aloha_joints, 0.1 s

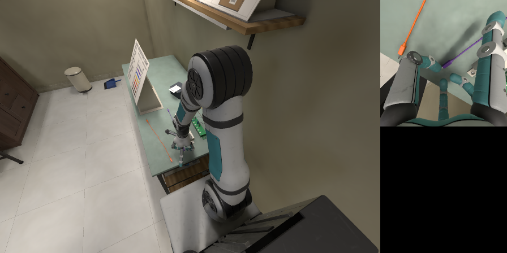R joints -1 18 137 0 26 104, 414 8 32, 0 0 -100, -23 -97 0, 26, tips 0 -21 133, 107 -35 134, 12 17 133, -13 17 133, -110 -35 132. Torso joints 640. Base. Head -25 51. Camera 10 155 780, 57 -27 -78, -42 -91 0
[-0.021, 0.306, 2.388, 0.001, 0.447, 1.821, 0.17, 0.000, -0.021, 0.133, 0.107, -0.035, 0.134, 0.012, 0.017, 0.133, -0.013, 0.017, 0.133, -0.110, -0.035, 0.132, 0.640, 0.000, 0.000, 0.000, -0.438, 0.893]

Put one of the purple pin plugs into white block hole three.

[-0.006, 0.376, 2.357, 0.019, 0.404, 1.772, 0.17, 0.000, -0.021, 0.133, 0.110, -0.036, 0.131, 0.013, 0.017, 0.133, -0.013, 0.017, 0.133, -0.113, -0.037, 0.129, 0.640, 0.000, 0.000, 0.000, -0.438, 0.893]
